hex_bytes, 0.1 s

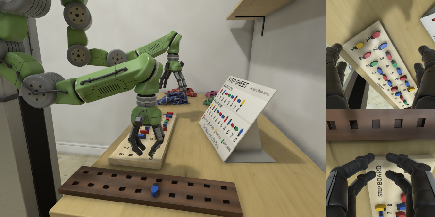R -48 302 595, -1 100 1, -99 -1 17, 18, tips 19 -17 146, 18 17 146, -18 17 147, -18 -17 147. L 54 191 1115, 0 100 0, 74 0 -68, 126, tips 18 74 147, 18 -74 147, -18 -74 147, -18 74 147. Base. Camera 379, 0 27 96, 100 -1 0

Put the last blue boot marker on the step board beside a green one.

93277B7FB800800800DB6800800800800800800800800800800800800800800800800800800000800800800800800800800800800800800800800800800
